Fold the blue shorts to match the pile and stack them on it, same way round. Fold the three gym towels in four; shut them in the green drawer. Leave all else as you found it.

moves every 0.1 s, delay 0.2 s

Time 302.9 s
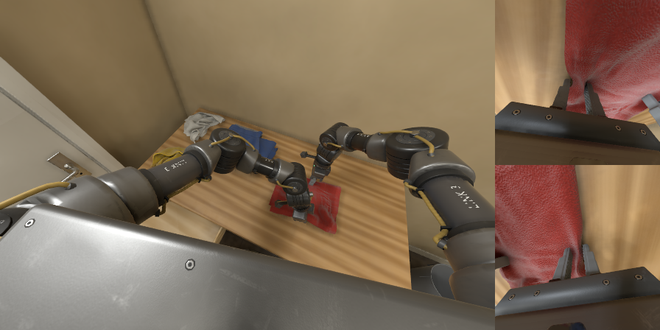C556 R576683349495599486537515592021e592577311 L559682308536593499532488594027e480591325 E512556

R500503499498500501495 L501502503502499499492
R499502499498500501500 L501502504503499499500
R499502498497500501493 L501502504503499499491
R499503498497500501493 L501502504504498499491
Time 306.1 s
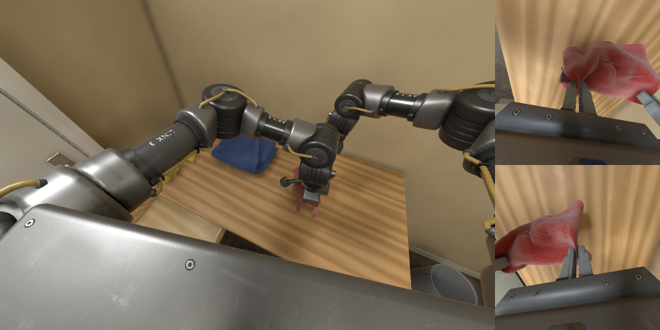C556 R570641350496600491536510593007e603547310 L555641312528596506532485593007e482560334 E512556

R496484502e499487500 L496484501e501484502
R497487502 L497488501500501502500
R498493501 L498493501
hold
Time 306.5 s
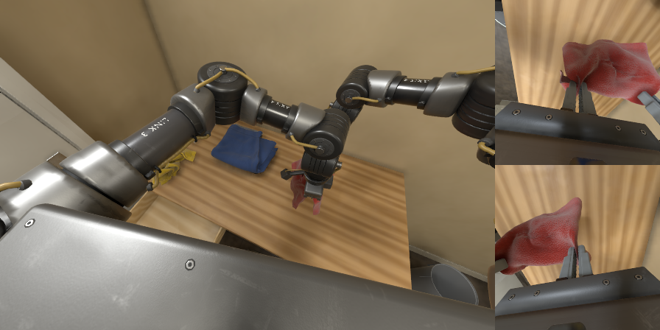C556 R569634351498600493536507593006e602541310 L553633313525597506533486593007e483553334 E512556

hold
L500500500
hold
hold
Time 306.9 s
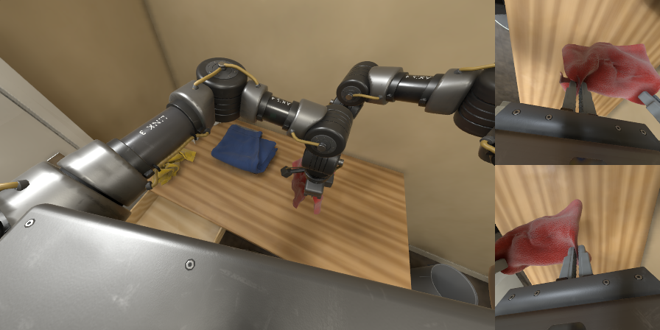C556 R568633351497600493536508593006e602540310 L553632313524597506534486593007e483552334 E512556

hold
hold
hold
hold
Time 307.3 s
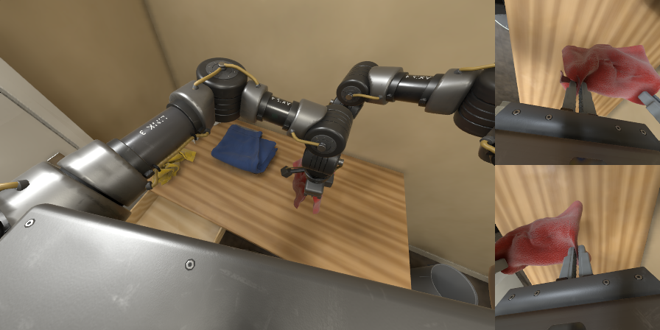C556 R568633351498600493536508593006e602540310 L553632313524597506534486593007e483552334 E512556

hold
hold
hold
hold
